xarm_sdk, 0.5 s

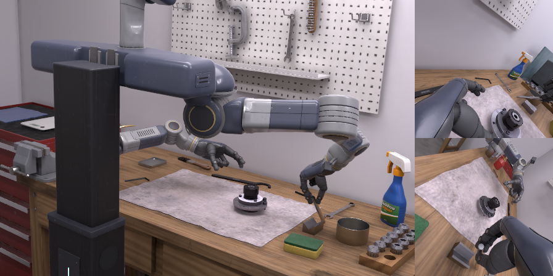R 467 -328 106, 23 -1 -97, 1 100 -1, 5, tips 14 33 124, 24 52 126, 6 53 125, -10 43 55, -22 42 50. L 524 19 118, -27 -84 -47, -95 30 0, 93, tips 15 7 124, 24 -101 125, 7 -101 125, -10 -40 66, -22 -39 59. Base. Camera -932 -956 677, 78 57 -26, 60 -80 4
right.set_servo_cartesian([466.9, -327.9, 106.2, -179.7, 13.4, 179.7])
right.set_gripper_position(40)
right.move_thumb(14.5, 33.2, 124.3)
right.move_index(24.1, 52.2, 125.6)
right.move_middle(6.3, 53.3, 125.1)
right.move_ring(-9.8, 43.4, 55.4)
right.move_little(-22.0, 41.8, 50.3)
left.set_servo_cartesian([524.1, 19.2, 117.6, 179.8, -62.1, -107.4])
left.set_gripper_position(826)
left.move_thumb(15.2, 7.1, 124.3)
left.move_index(24.0, -101.1, 125.4)
left.move_middle(6.7, -101.1, 125.1)
left.move_ring(-10.1, -40.1, 65.9)
left.move_little(-21.6, -38.7, 59.5)
base.move(0.0, 0.0, 0.0)

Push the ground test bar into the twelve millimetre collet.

right.set_servo_cartesian([518.4, -328.3, 130.0, -179.4, 4.2, 179.3])
right.set_gripper_position(0)
right.move_thumb(17.0, 46.6, 120.3)
right.move_index(21.9, 44.7, 122.4)
right.move_middle(5.9, 48.3, 122.7)
right.move_ring(-9.9, 43.6, 55.2)
right.move_little(-21.4, 41.0, 50.8)
left.set_servo_cartesian([524.0, 19.4, 117.6, 179.8, -62.1, -107.4])
left.move_thumb(15.3, 6.8, 124.3)
left.move_middle(6.6, -101.3, 125.1)
left.move_ring(-10.1, -40.2, 66.0)
left.move_little(-21.3, -38.6, 59.4)
